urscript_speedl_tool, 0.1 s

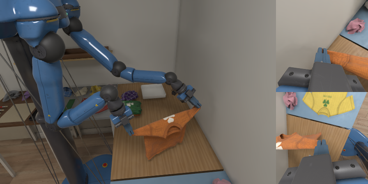R -63 561 550, 33 94 -6, -85 27 -44, 2. L 318 565 741, 70 66 -29, -69 50 -53, 3. Camera 895, -2 53 85, 100 5 0

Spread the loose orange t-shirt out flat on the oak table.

speedl(in_tool([0.000, 0.000, 0.000, 0.00, 0.00, 0.00]), a=5) # right
rq_move(255) # right
speedl(in_tool([0.000, 0.000, 0.000, 0.00, 0.00, 0.00]), a=5) # left
rq_move(255) # left
